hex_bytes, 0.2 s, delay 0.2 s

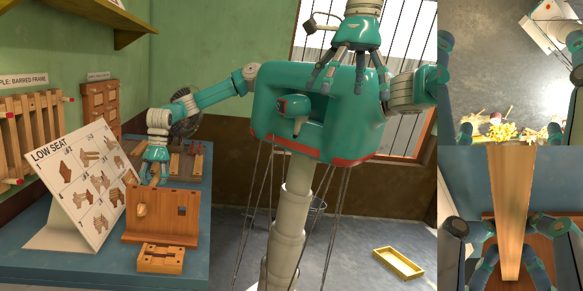R -171 391 742, 1 95 -30, 70 -22 -68, 27, tips 0 -20 121, 21 0 122, 0 21 122, -21 0 121. L 248 22 506, 0 100 0, -65 0 76, 126, tips 0 73 123, 73 0 123, 0 -73 123, -73 0 123. Base. Camera 505, 3 31 95, 99 -10 0

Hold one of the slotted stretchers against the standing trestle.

7F8803805800800800E6E800800800800800800800800800800800800800800800800800800000800800800800800800800800800800800800800800800
